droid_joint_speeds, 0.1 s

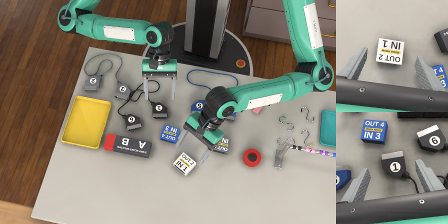R joints 43 23 -64 123 -160 95 55, 522 -11 77, 59 19 -79, 31 -95 1, 76. L joints 45 32 -47 102 -140 77 24, 680 142 76, 53 -24 -81, -41 -91 0, 80. Torso joints 638. Camera 1152 226 1374, -40 -13 -90, -31 95 0

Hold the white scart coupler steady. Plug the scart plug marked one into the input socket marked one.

[-0.03, 0.01, -0.03, -0.07, -0.04, -0.09, -0.01, 0.31, 0.00, -0.05, -0.04, -0.08, -0.10, -0.03, 0.02, 0.27, 0.000]
